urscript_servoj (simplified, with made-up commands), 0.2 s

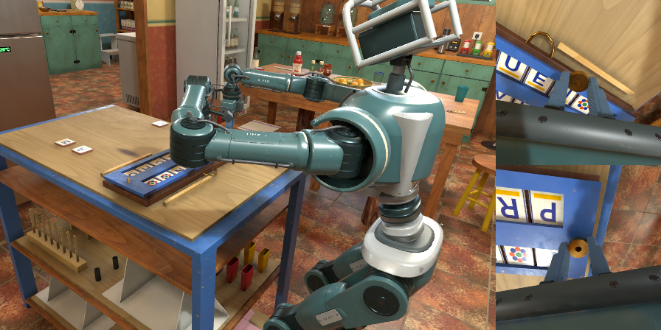R joints 88 12 -80 52 -98 96 -163, 602 -98 78, 1 0 -100, 38 -93 1, 27. L joints 93 45 -85 98 -86 97 77, 476 210 102, -1 0 -100, -41 91 0, 27. Torso joints 334. Base. Camera -190 925 557, 51 -74 -43, -81 -59 7
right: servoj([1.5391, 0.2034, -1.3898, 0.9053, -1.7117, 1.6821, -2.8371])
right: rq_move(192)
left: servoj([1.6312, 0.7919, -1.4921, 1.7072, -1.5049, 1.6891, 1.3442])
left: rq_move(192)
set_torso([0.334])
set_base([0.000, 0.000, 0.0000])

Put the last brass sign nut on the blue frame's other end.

right: servoj([1.5362, 0.2040, -1.3907, 0.9060, -1.7130, 1.6792, -2.8369])
right: rq_move(214)
left: servoj([1.6277, 0.8139, -1.4968, 1.6234, -1.5178, 1.6858, 1.5951])
left: rq_move(213)
set_torso([0.336])
set_base([0.000, 0.000, 0.0002])
